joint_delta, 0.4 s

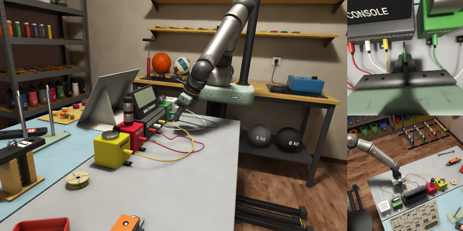R joints -21 48 -31 102 -1 34 91, 564 -110 49, 0 -40 -91, -100 1 0, 12. Torso joints 519. Base. Camera 1398 118 347, -91 -26 -32, -29 95 5

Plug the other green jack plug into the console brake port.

R517501501498499495486488
